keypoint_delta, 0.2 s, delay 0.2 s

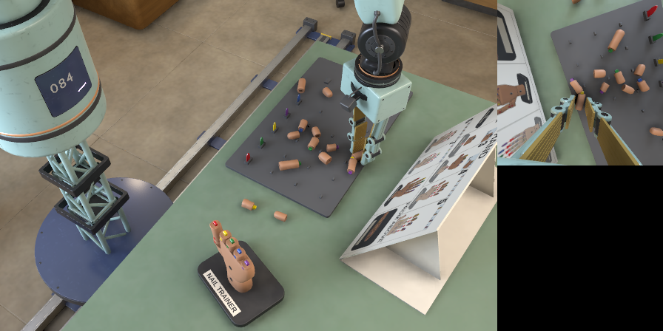R 222 931 791, 1 100 3, -49 -2 87, 29. Base. Camera 968, -4 78 63, 100 5 0

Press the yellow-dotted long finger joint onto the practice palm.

R500500500492500515509501484
